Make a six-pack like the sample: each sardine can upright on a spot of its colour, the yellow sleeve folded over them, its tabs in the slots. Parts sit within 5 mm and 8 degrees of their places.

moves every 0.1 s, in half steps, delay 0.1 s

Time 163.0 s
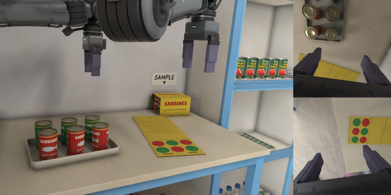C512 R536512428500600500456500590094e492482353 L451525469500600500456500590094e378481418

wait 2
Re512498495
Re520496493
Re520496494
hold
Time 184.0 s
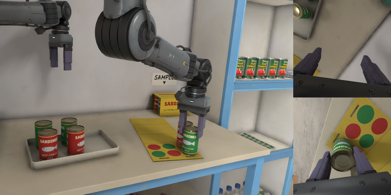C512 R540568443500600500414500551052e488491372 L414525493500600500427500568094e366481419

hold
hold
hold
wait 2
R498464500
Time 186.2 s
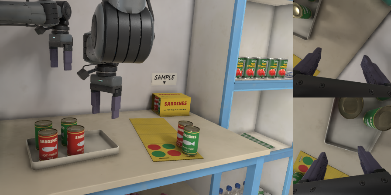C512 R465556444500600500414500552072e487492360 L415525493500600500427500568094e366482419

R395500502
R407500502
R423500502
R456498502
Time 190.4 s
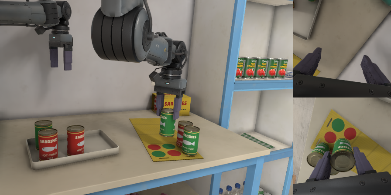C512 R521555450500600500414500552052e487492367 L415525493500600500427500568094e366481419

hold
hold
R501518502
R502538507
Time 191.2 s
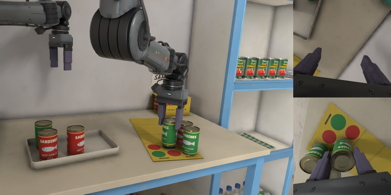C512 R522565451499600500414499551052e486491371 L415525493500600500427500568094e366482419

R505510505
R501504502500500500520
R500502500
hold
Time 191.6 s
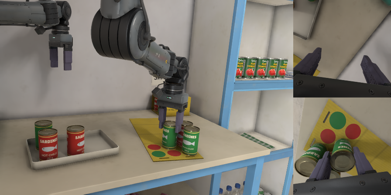C512 R523568452500600500414499552052e486491373 L415525493500600500427500568094e366481419

hold
hold
hold
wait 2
R498464500
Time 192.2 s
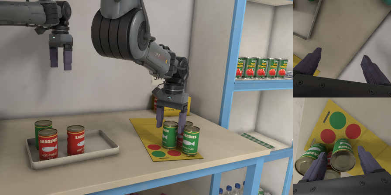C512 R523568452500600500414499552072e486491373 L415525493500600500427500568094e366482419

R490432498
R461438484
R426462474
R403484467
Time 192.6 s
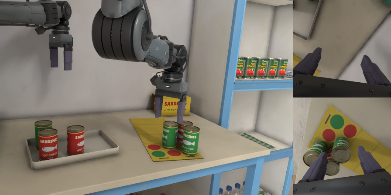C512 R519557451500600501414500551072e486492368 L415525493500600500427500568094e366482419

R397496465
R398500463
R397502465
R397502465
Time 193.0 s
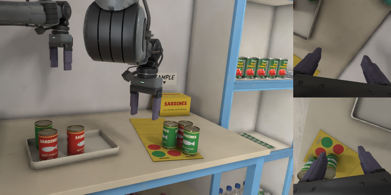C512 R497555444500600500414500552072e485491355 L415525493500600500427500568094e366482419

R397502465500500500500
R397502465
R397500465
R397500465
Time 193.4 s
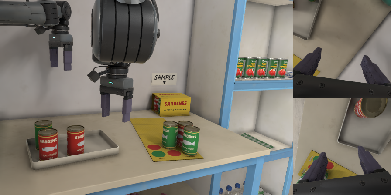C512 R474555436500600500414500552072e489491349 L415525493500600500427500568094e366482419

R399500468
R410502470e501504523
R427500477
R458500486
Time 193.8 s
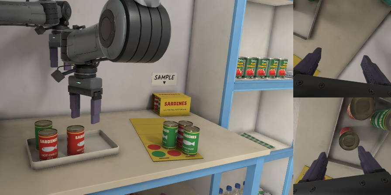C512 R452556429500600501414500552072e492491352 L415525493500600500427500568094e366482419

R487500495
hold
hold
hold
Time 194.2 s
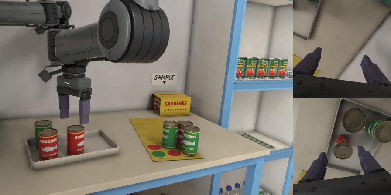C512 R447556427500600500414500552072e492491354 L415525493500600500427500568094e366482419

hold
R501526502
R500552502
R499556498
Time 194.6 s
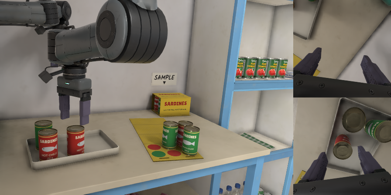C512 R447558427500600500414500552072e490491353 L415525493500600500427500568094e366482419

R500544500
R502524500
hold
hold
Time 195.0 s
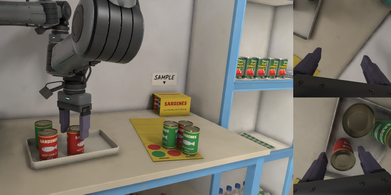C512 R447567427500600500414500552072e482491350 L415525493500600500427500568094e366482419

R500500500500500500472
hold
hold
hold
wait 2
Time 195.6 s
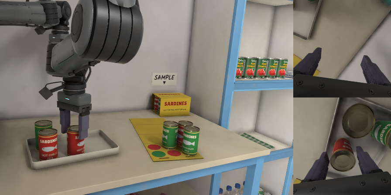C512 R447567427500600500414500552058e482491350 L415525493500600500427500568094e366482419

hold
hold
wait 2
R501462502
R508428502
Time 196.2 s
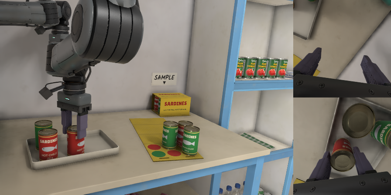C512 R447567427500600500414500552052e482491350 L414525493500600500427500568094e366482419

R536424504
R566440508
R590466511
R602492514
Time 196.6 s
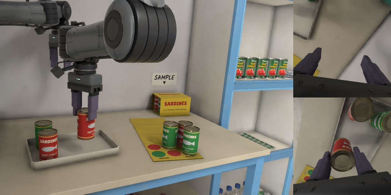C512 R457552428500600500414499552052e495491352 L415525493500600500427500568094e366482419

R605506515
R609508516
R609506516
R610506514
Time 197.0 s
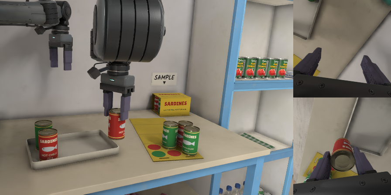C512 R481553431499600500414499552052e490490345 L415525493500600500427500568094e366482419

R610506514
R610506514
R607504515
R605504515
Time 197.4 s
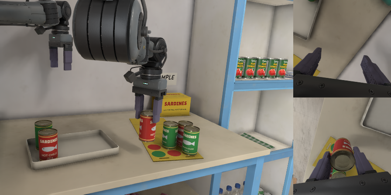C512 R505554434499600500414499552052e483490348 L414525493500600500427500568094e366482419

R595504515
R578502510
R544500506
hold
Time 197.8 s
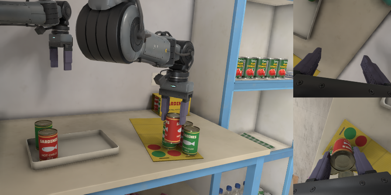C512 R524555437500600500414499552052e483492357 L415525493500600500427500568094e366482419

hold
hold
R503520503
R505540505
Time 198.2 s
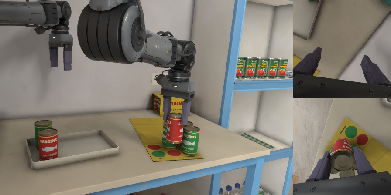C512 R525556437500600500414500552052e484492358 L415525493500600500427500568094e366482419

R504544509
R504538509
R506530510
R504522507
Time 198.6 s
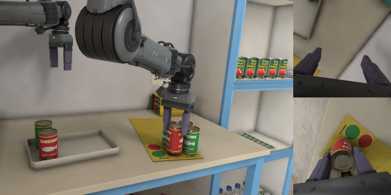C512 R526565438500600500414500552052e481492363 L415525493500600500427500568094e366482419

R503512505
R501504502500500500520
hold
hold
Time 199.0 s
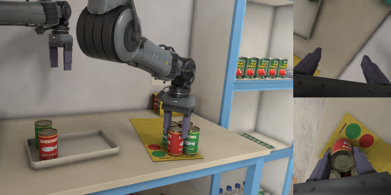C512 R526568439500600500414500552052e481492365 L415525493500600500427500568094e366482419

hold
hold
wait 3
R499466498
R492436498
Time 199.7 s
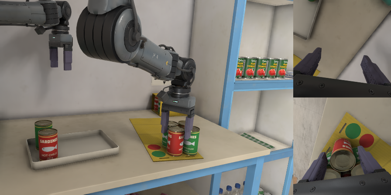C512 R526568439500600500414500552072e481492365 L415525493500600500427500568094e366482419

R463440491
R428460483
R405482475
R401496474
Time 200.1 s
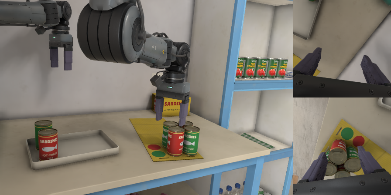C512 R518556438500600500414500552072e483491356 L415525493500600500427500568094e366482419

R399500476
R399500476
R399502476
R401502476
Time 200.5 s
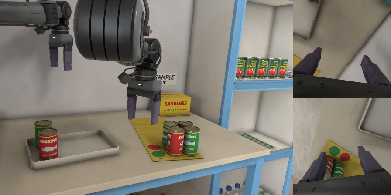C512 R496555432500600500414500552072e485490345 L414525493500600500427500568094e366482419

R398500478
R398500478
R399502476
R399502476
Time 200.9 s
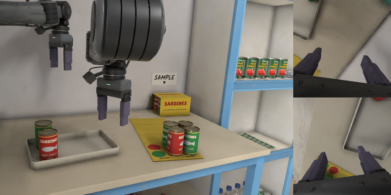C512 R473555427500600500414500552072e491489342 L415525493500600500427500568094e366482419

R399500476
R399500476
R397500475
R399500476
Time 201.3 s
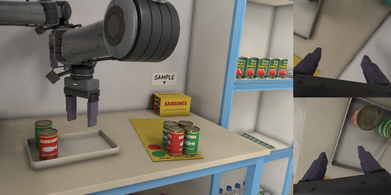C512 R451556422500600500414500552072e495490349 L415525493500600500427500568094e366482419

R412500481
R428500485e469504536
R459498490e476502521
R486498497e491500504
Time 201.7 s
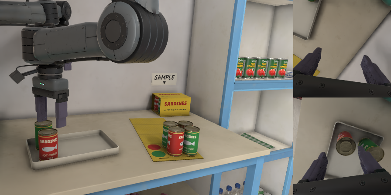C512 R431556417500600500414500552072e491492358 L415525493500600500427500568094e366482419

hold
hold
R498526500
R500552500
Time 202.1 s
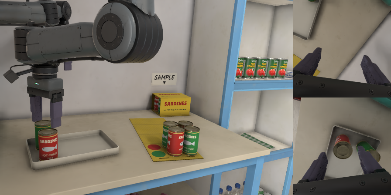C512 R430556417500600500414500552072e490492358 L415525493500600500427500568094e366482419

R499554498
R500544500
R502526500
R500508500
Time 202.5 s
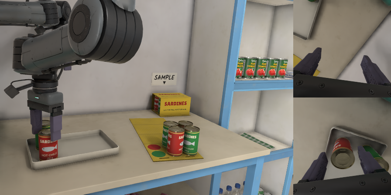C512 R430566417500600500414500552072e480491351 L415525493500600500427500568094e366482419

hold
R500498500500500500472
R500500500
hold
R500500500
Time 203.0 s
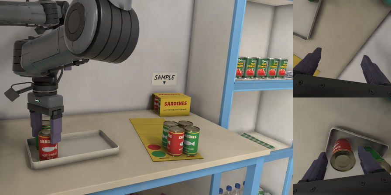C512 R430567417500600500414500552072e480491351 L415525493500600500427500568094e366482419

hold
hold
hold
hold
R501466502500500500490
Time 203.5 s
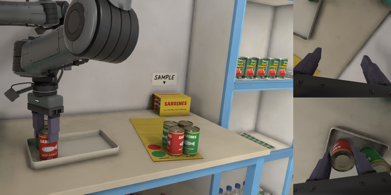C512 R430567417500600500414500552052e480491351 L415525493500600500427500568094e366482419

R505432503
R526424510
R551436518
R575462528
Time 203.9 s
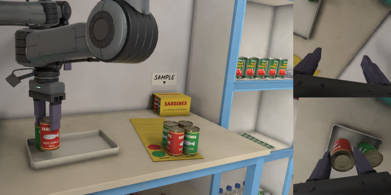C512 R432556418500600500414500552052e490492357 L414525493500600500427500568094e366482419

R591490534
R596504535
R596504537
R595504539
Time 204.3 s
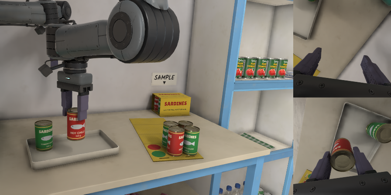C512 R451552425499600500414500552052e496491353 L415525493500600500427500568094e366482419

R596506537
R596506537
R596504537
R595504539
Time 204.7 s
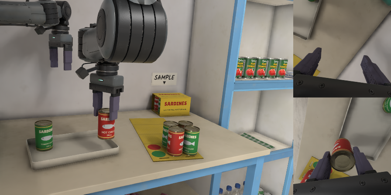C512 R472553433499600500414500551052e491491349 L415525493500600500427500568094e366482419

R595504539
R596504537
R594504537
R583502532
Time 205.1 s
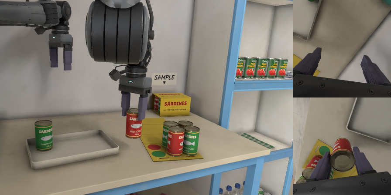C512 R494555441499600500414500551052e486491355 L414525493500600500427500568094e366482419

R566502526
R538500513
hold
hold
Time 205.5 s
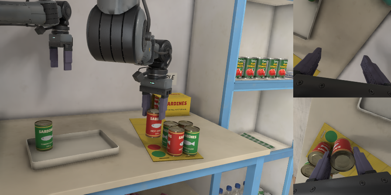C512 R508555446499600500414500552052e485492362 L415525493500600500427500568094e366482419

hold
R501520504
R504540509
R502544509
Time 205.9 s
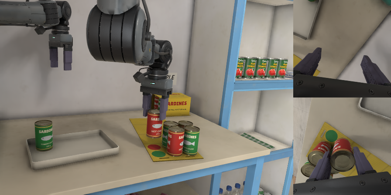C512 R508557447500600500414500552052e484492363 L415525493500600500427500568094e366482419

R504540509
R506532508
R504522507
R503510505
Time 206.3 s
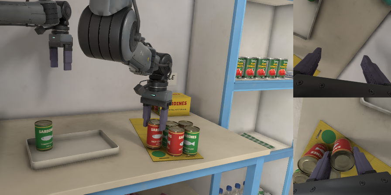C512 R509566448500600500414500552052e481492367 L414525493500600500427500568094e366482419

R501504502500502498520
hold
R500500498500500500500
hold
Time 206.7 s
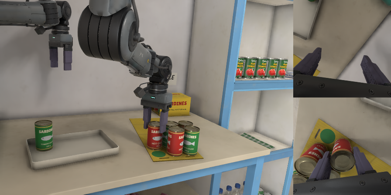C512 R509568449500600500415500552052e480491368 L415525493500600500427500568094e366482419

R500500500
hold
hold
hold
R500464500
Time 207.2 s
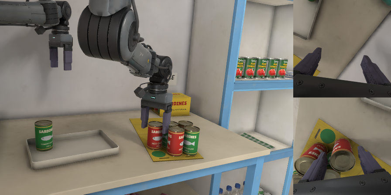C512 R509568449500600500415500552072e480491368 L415525493500600500427500568094e366482419

R492432498
R461438493
R421462487
R397484484
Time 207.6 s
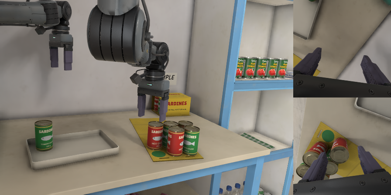C512 R504556448500600500415500552072e485492364 L415525493500600500427500568094e366482419

R393496483
R393500483
R391502482
R393502483
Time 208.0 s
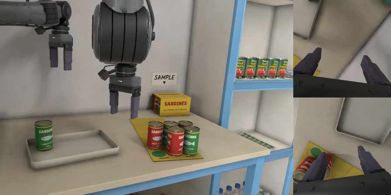C512 R480555445500600500415500552072e487492359 L415525493500600500427500568094e366482419

R393500483
R395500483
R393500483
R393500483
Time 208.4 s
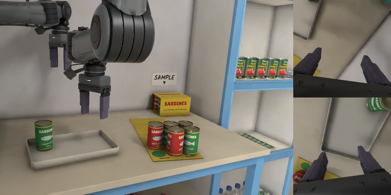C512 R456555441501600500415500552072e487492361 L415525493500600500427500568094e366482419

R393500485
R393500485e456496531
R395500483e448494529
R407500484
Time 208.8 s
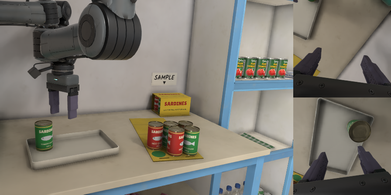C512 R432556437500600500415500552072e481491367 L415525493500600500427500568094e366482419

R425500488
R456500494
hold
hold
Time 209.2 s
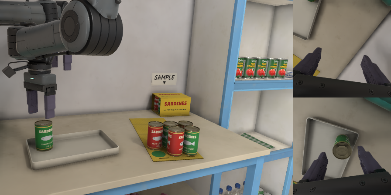C512 R418556435500600500415500552072e472490371 L414525493500600500427500568094e366482419

hold
R500526500
R502552500
R500554498
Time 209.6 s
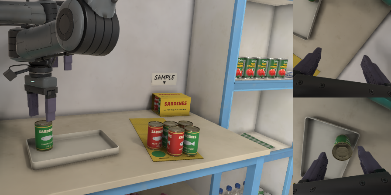C512 R419560435500600500415500552072e470490370 L415525493500600500427500568094e366482419

R500544498
R500524500
R500508500
hold
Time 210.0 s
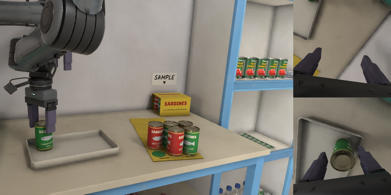C512 R419567435500600500415500552072e464489366 L415525493500600500427500568094e366482419

R500500500500500500472
R500498500
hold
hold
hold
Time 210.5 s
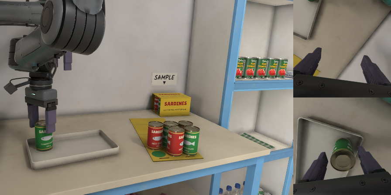C512 R419567435500600500415500552068e464489366 L415525493500600500427500568094e366482419

hold
hold
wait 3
R500468500
R504436501
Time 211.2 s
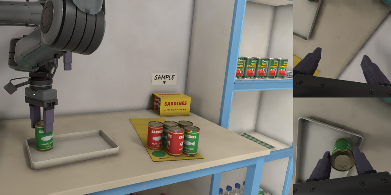C512 R419567435500600500415500552052e464489366 L415525493500600500427500568094e366482419

R527424500
R554434498
R579462498
R593490500
